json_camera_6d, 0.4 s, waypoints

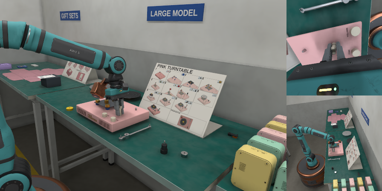R -113 80 1027, 8 98 20, -69 20 -69, 15. Base. Camera 460, 3 -95 -30
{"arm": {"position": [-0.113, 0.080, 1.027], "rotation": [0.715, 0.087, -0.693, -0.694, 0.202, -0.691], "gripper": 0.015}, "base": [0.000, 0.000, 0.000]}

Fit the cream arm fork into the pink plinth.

{"arm": {"position": [-0.113, 0.078, 1.027], "rotation": [0.715, 0.089, -0.693, -0.695, 0.198, -0.691], "gripper": 0.028}, "base": [0.000, 0.000, 0.000]}
